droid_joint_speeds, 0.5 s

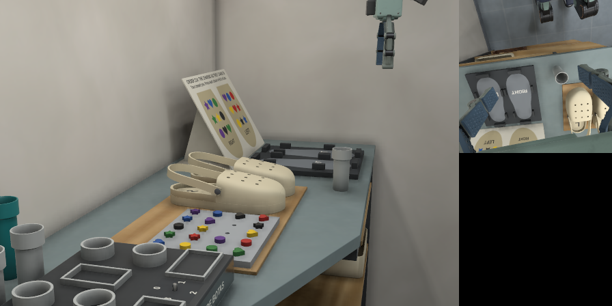R joints 37 4 -5 88 0 88 -43, 334 -275 308, 0 0 -100, 0 100 0, 138. Torso joints 234. Base. Camera 505 1213 401, 15 -97 -21, -99 -15 0

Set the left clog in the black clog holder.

[0.00, -0.01, 0.00, 0.00, 0.00, 0.00, 0.00, 0.00, 0.000, 0.175, 0.032, -0.257]
